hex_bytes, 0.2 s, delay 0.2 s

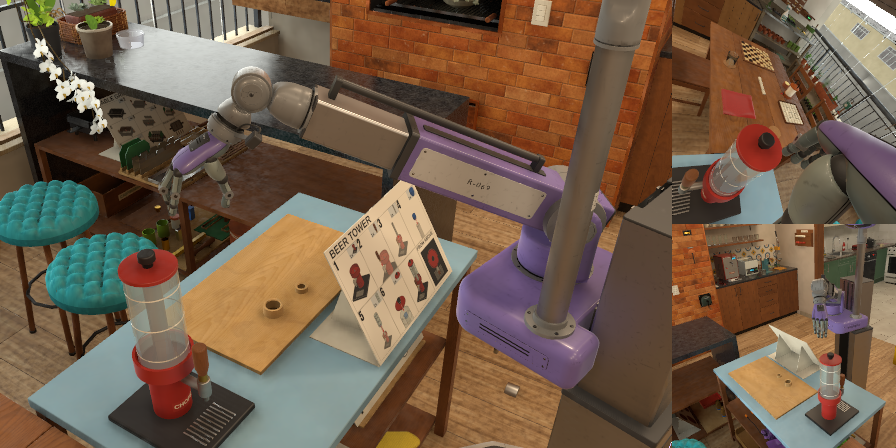R -242 621 1018, 0 100 0, -96 0 -28, 80, tips 15 0 122, 21 95 122, 4 95 123, -12 95 120, -28 95 102. Base. Camera 1096, 0 54 84, 100 -1 0

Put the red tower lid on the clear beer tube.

done
